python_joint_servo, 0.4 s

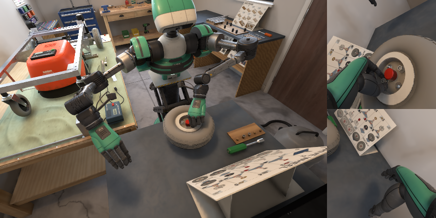R joints 76 65 -44 74 89 -78 -25, 583 -436 194, 0 0 -100, 89 46 0, 95, tips 15 -8 124, 21 102 126, 4 102 125, -12 103 122, -27 100 104. L joints 105 23 -100 103 61 -55 45, 509 -76 104, 13 6 -99, -71 70 -5, 4, tips 16 -33 125, 16 -59 126, 7 -44 69, -10 -41 61, -21 -40 55. Torso joints 233. Base. Camera 939 -349 690, -70 20 -69, 34 94 -7
right.servo_j([1.322, 1.139, -0.768, 1.288, 1.548, -1.356, -0.429])
right.gripper.move(0.095)
right.move_thumb(0.015, -0.008, 0.124)
right.move_index(0.021, 0.102, 0.126)
right.move_middle(0.004, 0.102, 0.125)
right.move_ring(-0.012, 0.103, 0.122)
right.move_little(-0.027, 0.100, 0.104)
left.servo_j([1.826, 0.408, -1.740, 1.800, 1.067, -0.957, 0.783])
left.gripper.move(0.004)
left.move_thumb(0.016, -0.033, 0.125)
left.move_index(0.016, -0.059, 0.126)
left.move_middle(0.007, -0.044, 0.069)
left.move_ring(-0.010, -0.041, 0.061)
left.move_little(-0.021, -0.040, 0.055)
torso.move(0.233)
base.move(0.000, 0.000, 0.000)

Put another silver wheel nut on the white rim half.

right.move_thumb(0.015, -0.009, 0.124)
right.move_index(0.021, 0.102, 0.125)
right.move_little(-0.028, 0.102, 0.104)
left.gripper.move(0.012)
left.move_thumb(0.016, -0.027, 0.125)
left.move_index(0.015, -0.064, 0.126)
left.move_middle(0.007, -0.043, 0.072)
left.move_ring(-0.010, -0.041, 0.063)
left.move_little(-0.021, -0.040, 0.057)
